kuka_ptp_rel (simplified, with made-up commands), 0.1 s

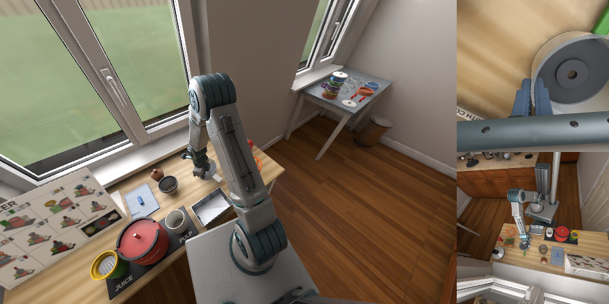R joints -3 40 7 121 -14 19 -33, 477 71 44, 1 0 -100, 82 -57 0, 4. Torso joints 486. Base. Camera -4 120 775, 61 -26 -75, -39 -92 0

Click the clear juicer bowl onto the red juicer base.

PTP_REL {A1 0.63, A2 -1.91, A3 1.11, A4 0.63, A5 -0.12, A6 1.42, A7 -1.08}
GRIP(0.0)
